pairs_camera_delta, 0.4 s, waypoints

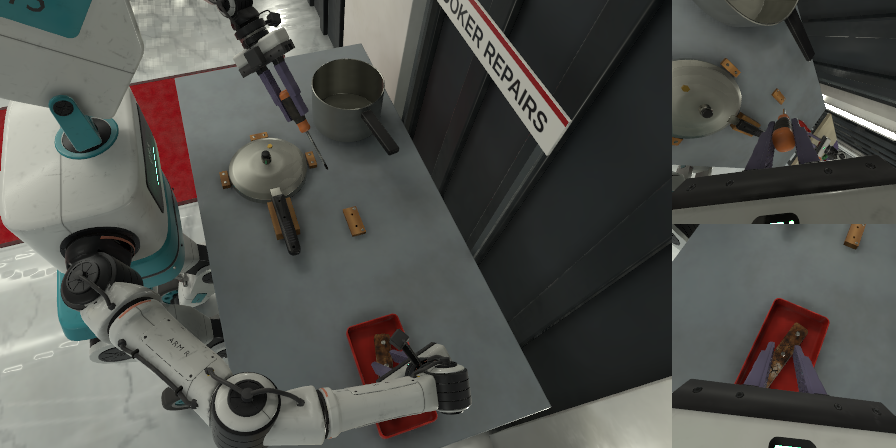R 105 286 915, -25 15 96, 84 -46 29, 35. L -90 -252 1001, 47 82 33, 79 -22 -57, 29. Base. Camera 971, 2 -51 -86

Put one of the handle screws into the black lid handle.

R: position x=+0 y=+2 z=+4 rotation rx=+0.1 ry=-0.1 rz=-0.1 grip=-10 | L: position x=+0 y=+0 z=+0 grip=-10
